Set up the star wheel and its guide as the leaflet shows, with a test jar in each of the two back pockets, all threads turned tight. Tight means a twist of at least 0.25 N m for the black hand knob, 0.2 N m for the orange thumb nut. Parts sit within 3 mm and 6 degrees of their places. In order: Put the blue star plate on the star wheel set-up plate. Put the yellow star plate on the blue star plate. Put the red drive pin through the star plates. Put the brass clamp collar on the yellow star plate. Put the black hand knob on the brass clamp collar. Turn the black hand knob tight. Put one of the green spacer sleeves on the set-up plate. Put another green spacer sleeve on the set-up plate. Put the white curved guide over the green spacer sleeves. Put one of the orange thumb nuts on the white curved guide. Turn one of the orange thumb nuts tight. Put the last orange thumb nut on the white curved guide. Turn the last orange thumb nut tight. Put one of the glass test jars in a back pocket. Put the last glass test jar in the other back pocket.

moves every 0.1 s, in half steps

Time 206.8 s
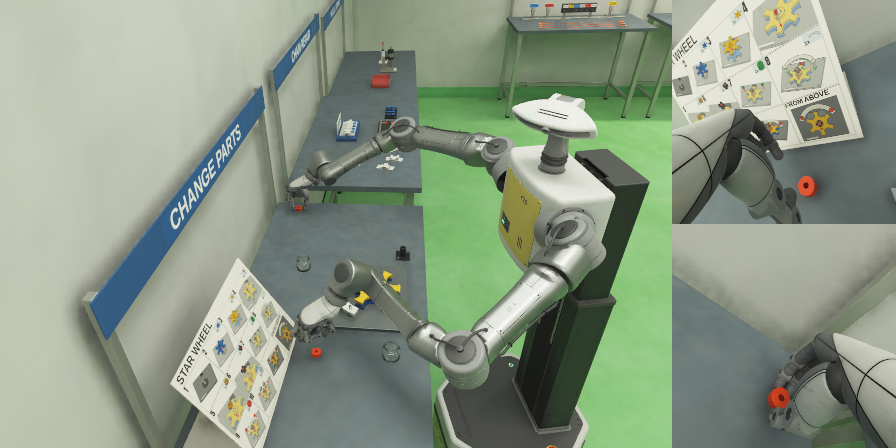C534 R448763672500600499402500519022t515531635i525569636m507568636r489543571e557681660 L472749477500600500594500533024t515478622i517421623m507453580r489456571e560709422

Rt501509498i500497499m500497499r500500499 L501500498
Rt502517495i499494498m499495497r500500497
Rt502521494i499491497m499492496
Rt502518494r500500497
Rt502518495i498489497m500491497r500500497
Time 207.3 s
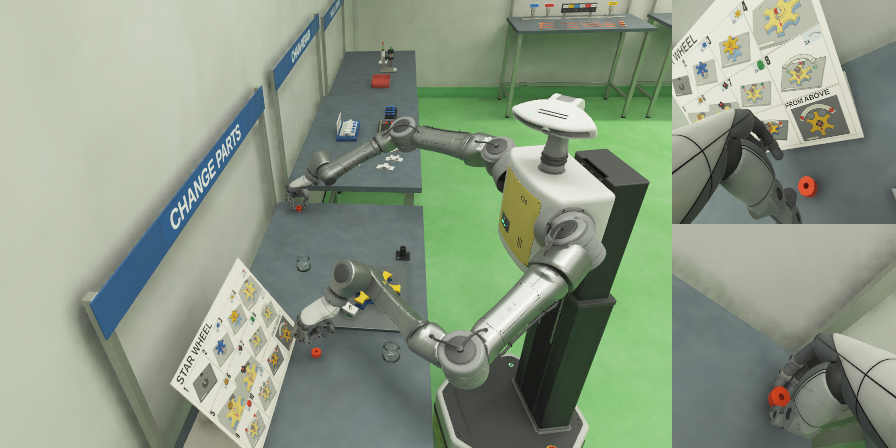C534 R448763672500600499402500519018t516533634i526569636m506567635r489543568e557682660 L472749477500600500594500533024t515478622i517421623m507453580r489456571e560710422

Rt501518495r500500497
Rt501518495r500500497
Rt501518495r500501497
Rt501519494m500492497r500501497
Rt501519494r500501497
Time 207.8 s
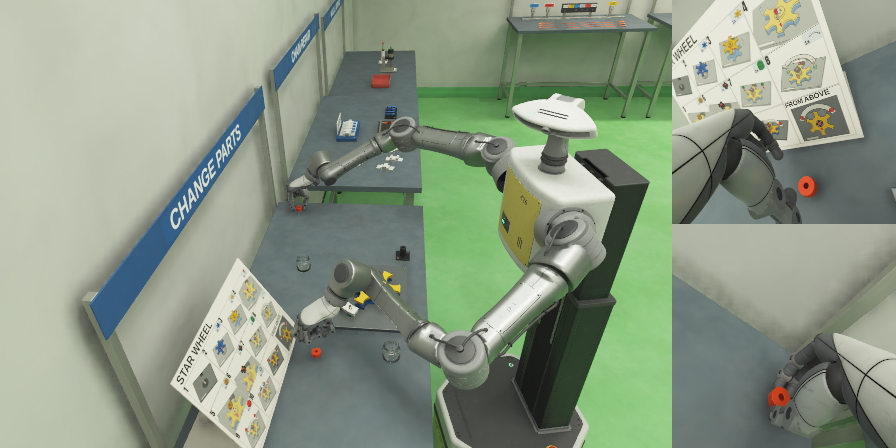C534 R448763672500600499402500519019t516533634i526568636m507567635r489544563e557681660 L472749477500600500594500533024t515478622i517421623m507453580r489456571e560710422

R503496497t501519494
R505494496t501519494r500501498
Rt501519494
Rt501519494r500502499
Rt501519494
Rt501519494
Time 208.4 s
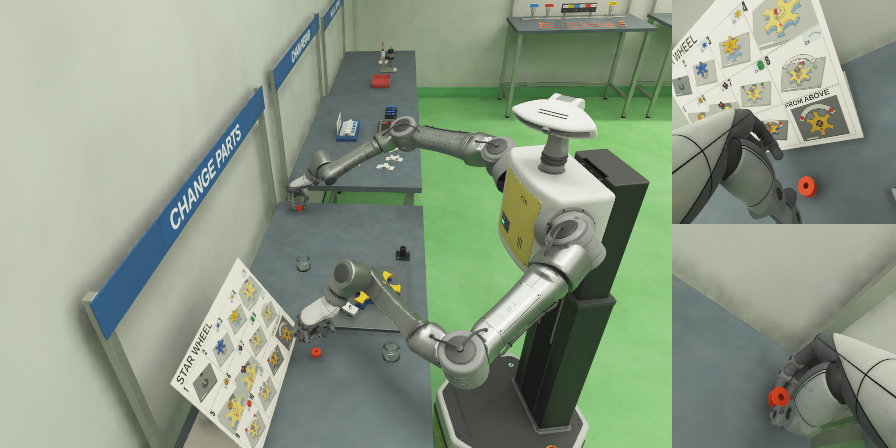C534 R448763671500600499402500519019t516533634i526568636m507567635r489547560e557681660 L472749477500600500594500533024t515478622i517421623m507453580r489456571e560710422

Rt501519494 Lt500500501i500499502m500500501
Rt501519494 Lt499505507i501491508m499499513
Rt501519494 Lt496517512i502479512m498485537
Rt501519494 Lt495527510i506472509m499461550
Rt501519494 Lt495525505i507480504m501439540
Rt501519494 Li506492500m502454518
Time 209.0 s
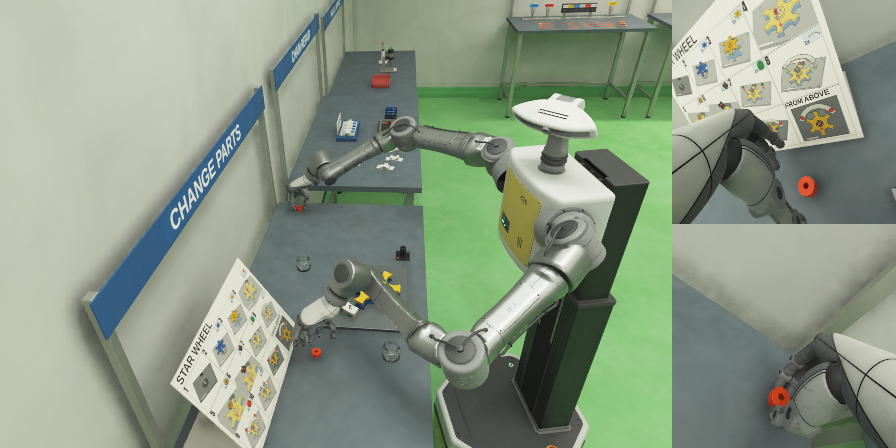C534 R448763671500600499402500519019t516533634i526568636m507567635r489547560e557681660 L472749477500600500594500533082t510503634i522392636m505418632r489456571e560710422

Rt501519494 Lt499507499i504496499m502472503
Rt501519494 Lt500503499m501489499
Rt501519494 Lm500493500
R503482497t501519494 Lt500498500i500505500m500507500
R505454494500496500500t501519494 Lt501494500i500509500m500512500
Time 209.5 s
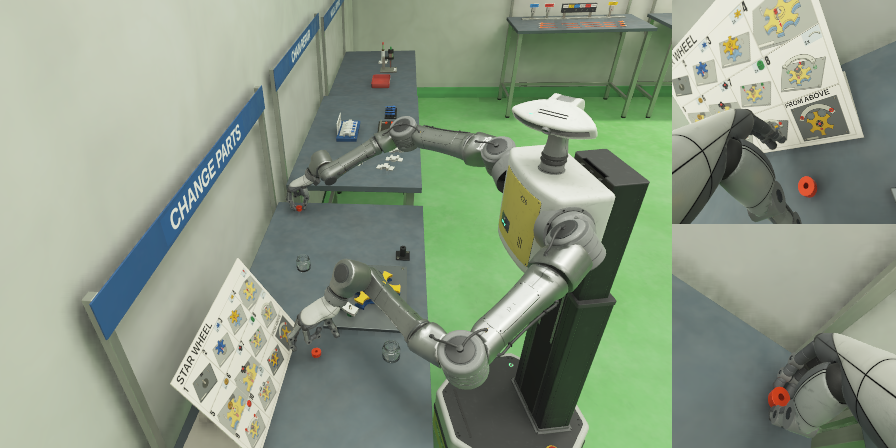C534 R448762671500600499402500519019t516533634i526568636m507567635r489547560e557681661 L472749477500600500594500533103t509509633i526390635m507389635r489456571e560710422

R513428479500492500500t501518494 Lt501491500i500511500m500512500
R525416457500486500500t501518494 Lt502490500i500510500m500509500
R539424430500480500500t501518494 Lt502490500i500510500m500509500
R551444407500474500500t501518494 Lt502489500i500511500m500510500
R558468390500470500500t500518494e532468522 Lt502489500i500511500m500511500
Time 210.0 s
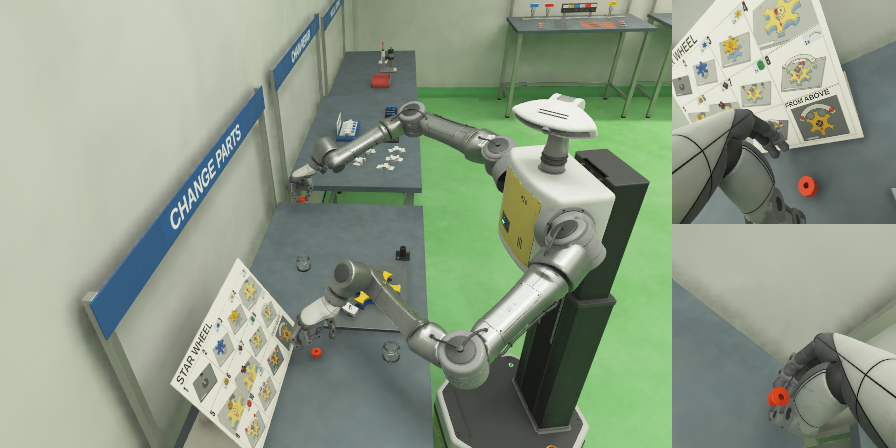C534 R455745659499600500400499505018t516533634i526568636m507567635r489547560e566669668 L472749477500600500594500533070t511494633i526407635m507408635r489456571e560710422

R561486383499466498500t500518494e523476514 L502498499t502489501i500511500m500511500
R562496381499464498500t500518494e513488509 Lt502490501i500505500m500505500
R562500381498462499500t500518494e510492505 Lt501496500i500504500m500504500
R564504380498462499500t500518494 Lt500497500
R564504380498460499500t500518495 Lt500500499i500501500m500501500
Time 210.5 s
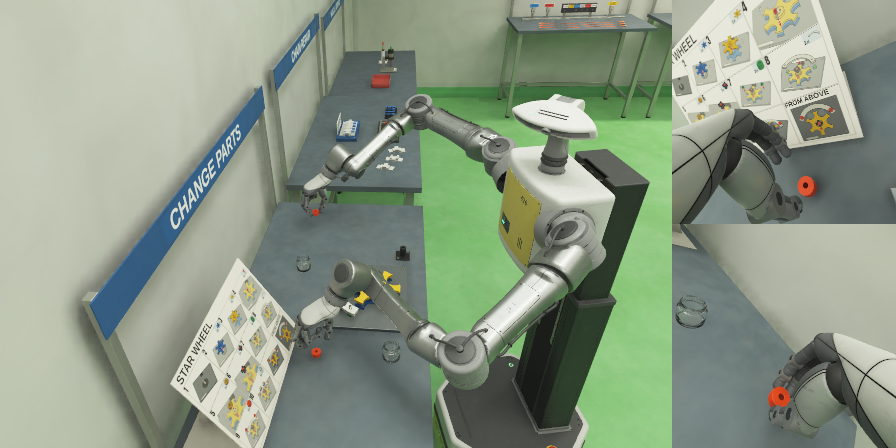C534 R470744629499600500403499474018t516533634i526568636m507567635r489547560e571665671 L472749477500600500594500533048t513482634i526418635m507418635r489456571e560710422

R564504380499460498500t500518495 Lt500493499i500504499m500504499r500500499
R562504381499460498500t500518495 Lt500498500i500501500m500501500r500500501
R562504381499460498500t500518494 Lt500496500i500502500m500502500r500501500
R562504381498462499500t500518494e471506482 Lt500502501i500498501m500498501r500500501
R563504378498464499500t500518494e466508477
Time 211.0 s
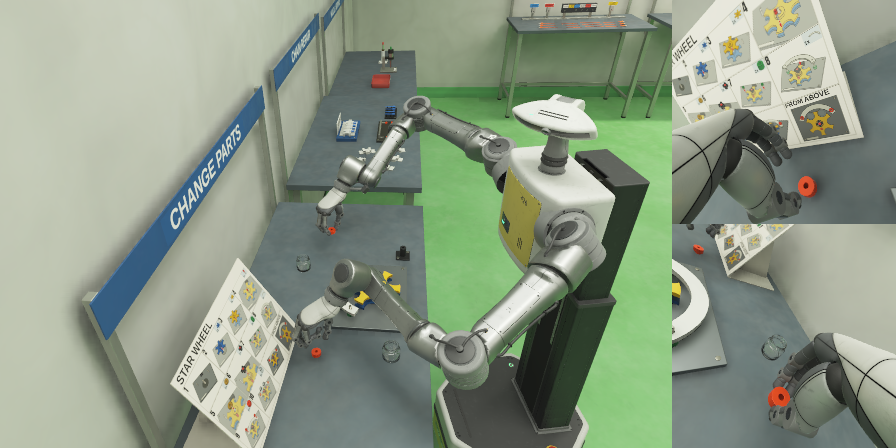C534 R485745599500600500418500443018t516533634i526568636m507567635r489547560e569666670 L472749477500600500594500533042t514478634i526420635m507420635r489457571e560710422

R564504380498466499500t500518494e463512474 Li500499500
R564504382499468498500t500518494e460520470
R561502383500472500500t500518494e453520464
R555502393500478500500t500518494i498489496
R547502413498484501500t500518494
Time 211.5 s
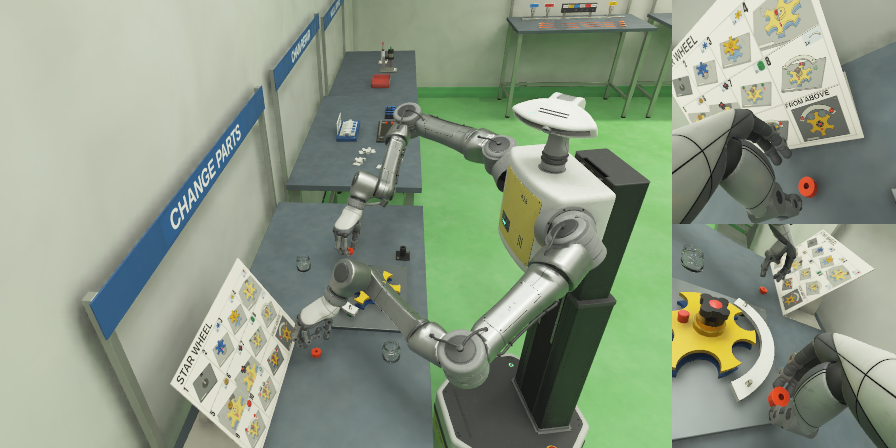C534 R500746569500600501436500423018t516533634i525568636m507567635r489547560e559670662 L472749477500600500594500533046t513480634i526419635m507418636r489456571e560709422

R533502444498490499500t500518495
R517498474t500518495m500493497
Rt500519494
Rt500519494i499490497
Rt500519494
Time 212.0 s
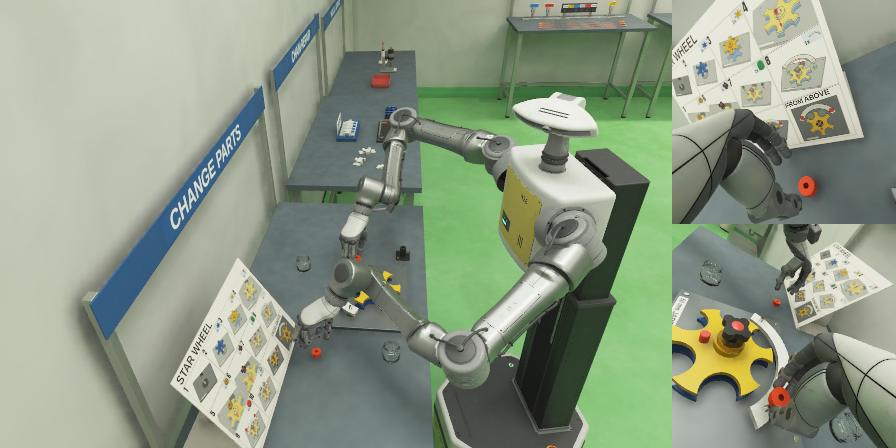C534 R504746562500600500439500420019t516532634i525568635m507567635r489547560e556672660 L472749477500600500594500533046t513480634i526419635m507418636r489456571e560709422

Rt500519494
R502500499t500519494
R501502502t500519494
Rt500519494
Rt500519494
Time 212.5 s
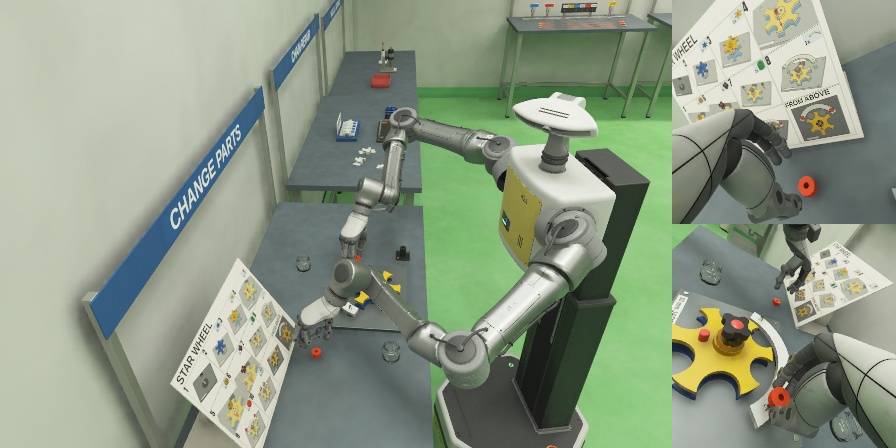C534 R504747562501600499439500420018t516533634i526568635m507567635r489547560e556673660 L472749477500600500594500533046t513480634i526419635m507418636r489456571e560709422

Rt500519494
Rt500519494
Rt500519494
R500506500497500497500t500519494
R500512500494500494500t500519494
R502514501494500494500t500519494
R502512499t500519494
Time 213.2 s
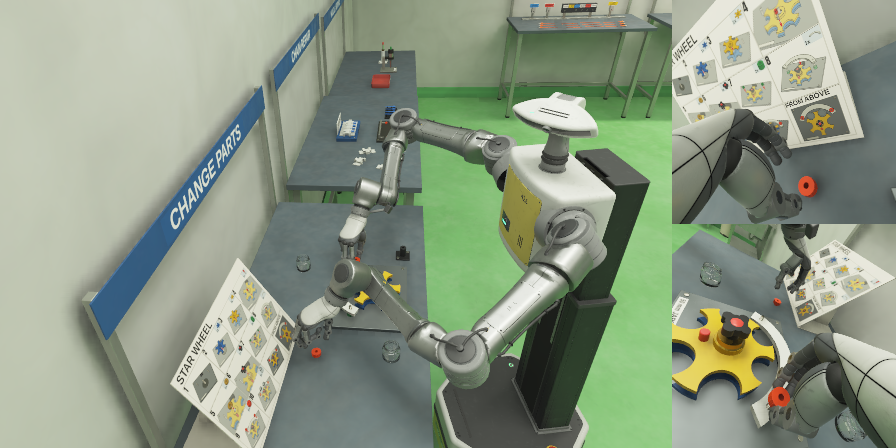C534 R504749562504600496439500420018t516533634i526568635m507567635r489547560e556673660 L472749477500600500594500533046t513480634i526419635m507418636r489456571e560709422

R502512499t500519494
R502510499t500519494
R502510499t500519494
R502510499t500519494
R504508499t500519494
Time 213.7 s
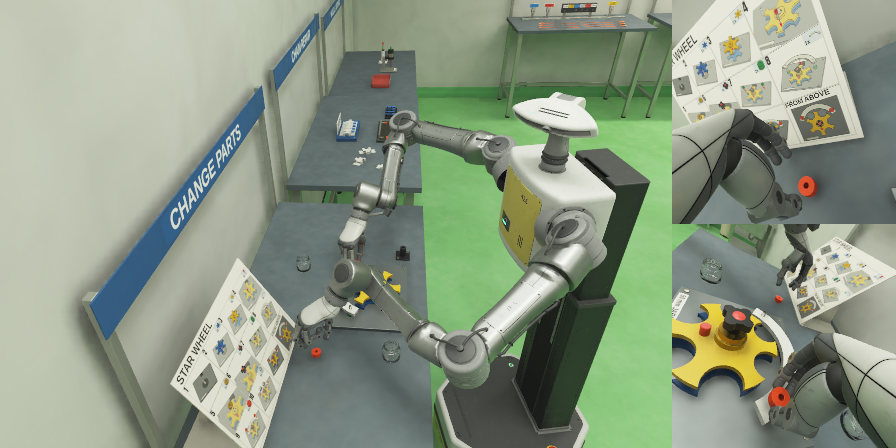C534 R504752562504600496439499421018t516533634i526568635m507567635r489547560e556676660 L472749477500600500594500533046t513480634i526419635m507418636r489456571e560709422

Rt500519494
Rt500519494
R504496499t500518494
Rt500518494
Rt500518494
R504496499500510500500t501528489i497484494m499487494
R504496499500528500500t503539482i496478491m499482491
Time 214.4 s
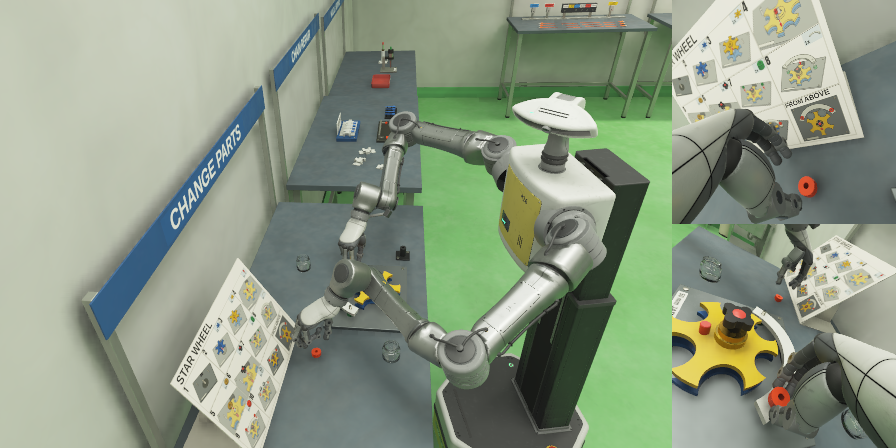C534 R504753562504600496437500422018t516533634i526568635m507567635r489547560e556677660 L472749477500600500594500533046t513480634i526419635m507418636r489456571e560709422

R504498499500550500500t503539481
R504498499500570500500t503539482i496477491m499482492e498554492
R506496498500582500500t503539482
R505496496501586502500t503539482
R503498497502586501500t503539481m499482491e464550450
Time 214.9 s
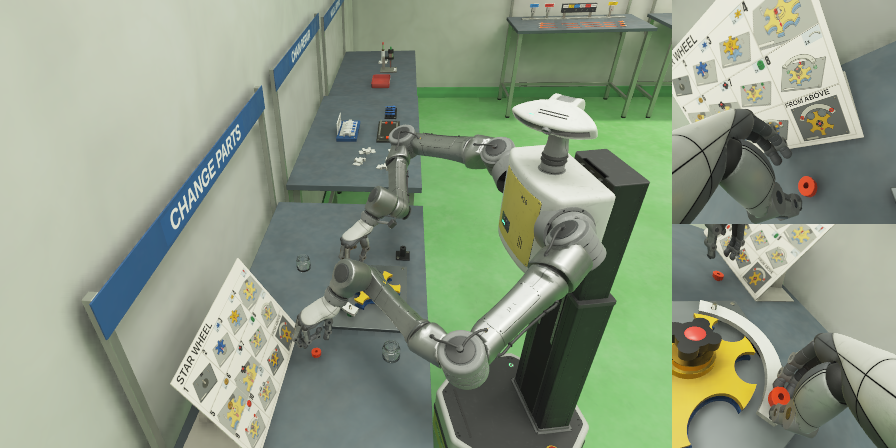C534 R504753562502600494404500471017t516534634i526568635m506567635r489547560e555690657 L472749477500600500594500533046t513480634i526419635m507418636r489456571e560710422

R503498497502586499500t503539481
R503496495502586499500t503539481
R503496495500586500500t503539482e455542422
R503498497502578501500t503539482
R503496497502564501500t503539482e464510436
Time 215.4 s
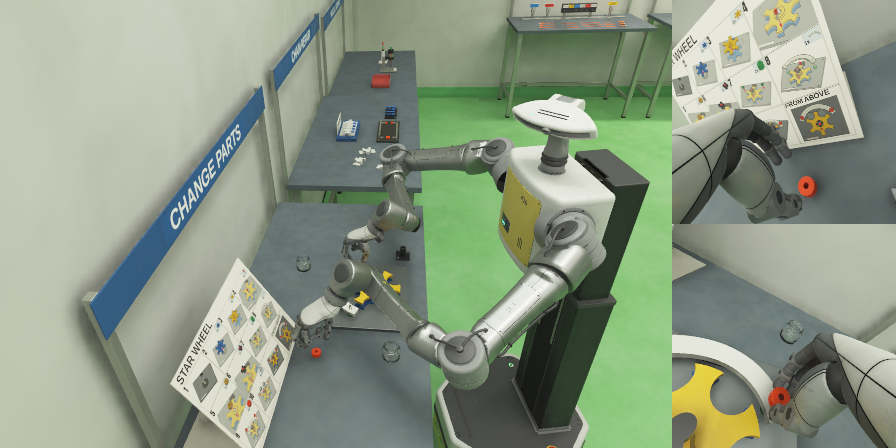C534 R504753562497600494410500544017t516534634i526568635m506566635r489547560e545701641 L472749477500600500594500533046t513480634i526419635m507418636r489456571e559710422

R503496497502542499500t501521493i498488496m500491496e471490454
R501496498502520499500t500500499i500499500m500499500
Rt500499500i500501500m500501500
hold
Rt500501500i500501500m500500499
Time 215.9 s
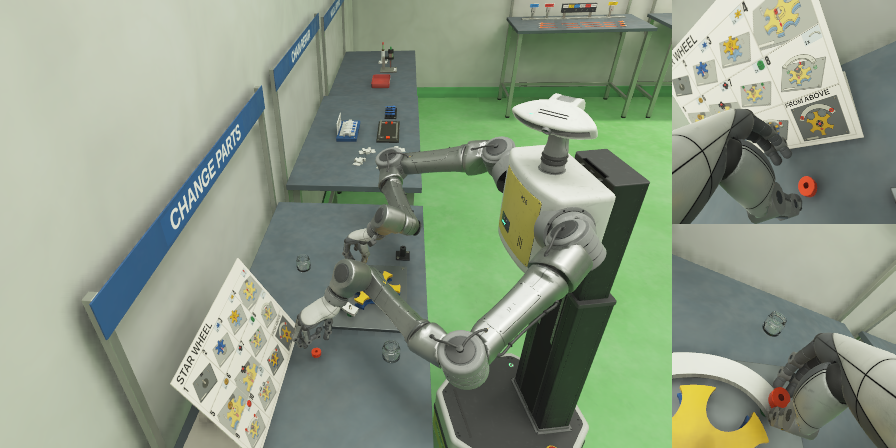C534 R504753562496600496420500560022t515531634i526570636m506569635r489547560e542700636 L472749477500600500594500533046t513480634i526419635m507418636r489456571e560710422

Rt500500499m500500499
Rt499496500i500504500m500504500
Rt499492500i500508500m501509500r500498505
Ri500507499m501510500
Rt499496500i500503499m501505500r500499506
Rr500499506
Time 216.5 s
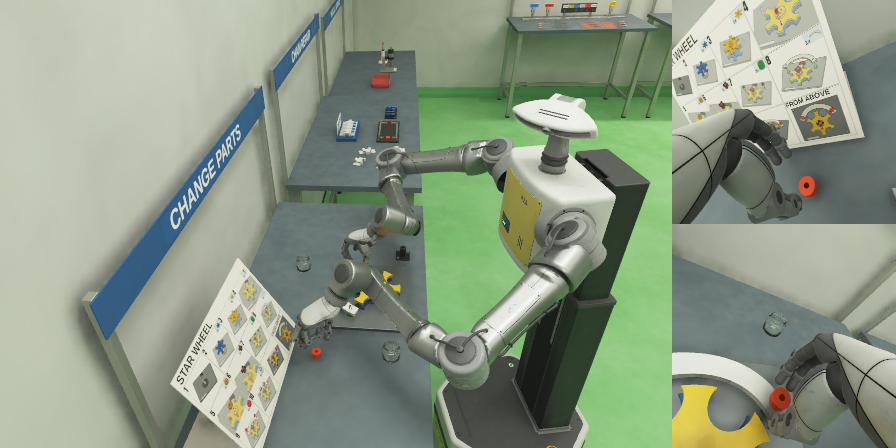C534 R504752562497600496420500560038t514524634i526577635m507578635r489545565e542700635 L472749477500600500594500533046t513480634i526419635m507418636r489456571e560710422

Rt500501500m500498500r500499505
R496498501501500498500r500499504e493484496
R485498505506500494500e484464490
R476496503508498493500e481458485
R475496495505496496500e487476485
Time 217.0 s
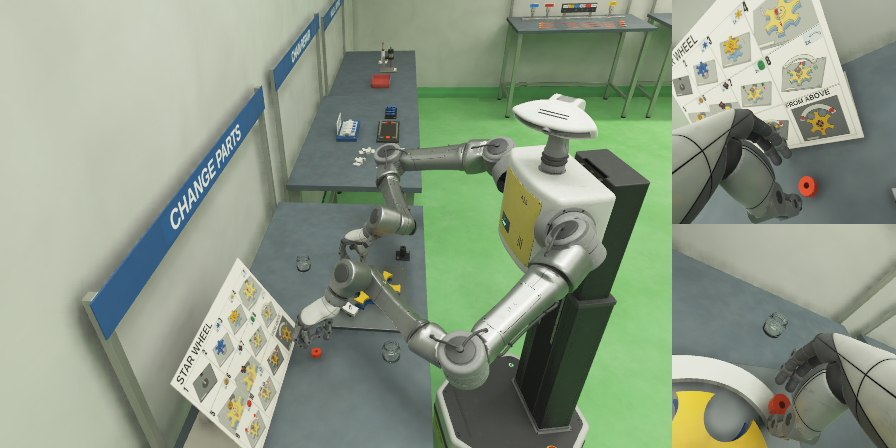C534 R501752562500600499420500560038t514522634i526577635m507577635r489544571e539694634 L472749477500600500594500533046t513480634i526419635m507418636r489456571e560710422

R476498491502492499500e493490490
R473498494501490502500e496494495
R472498504499492502500t501506499e499490504
R474498516498492501500t501508499e504488513
R482498529500490500500t501509499e512494526
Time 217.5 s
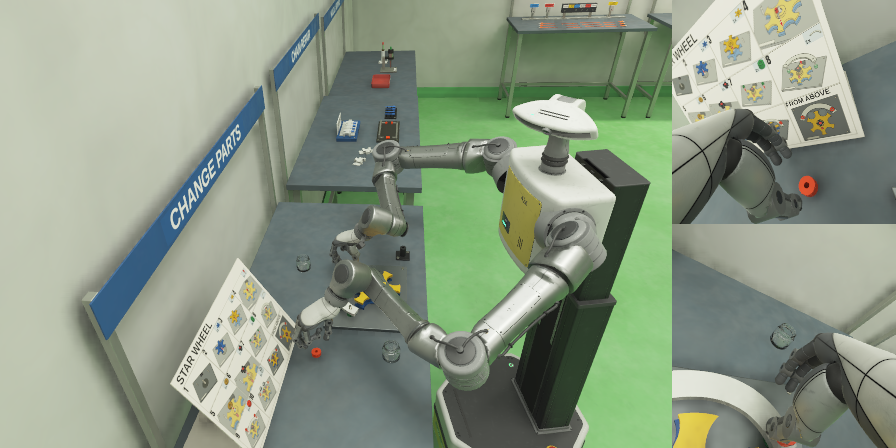C534 R494752561500600500416500554039t514521634i526577635m507577635r489544571e539691634 L472749477500600500594500533046t513480634i526419635m507418636r489456571e560710422

R491498538500490500500t501508499e516492533
R505498544500490500500t501504500
R520498540499490502500
R532500522501490502500t500498500
R538500501500490500500t499496500
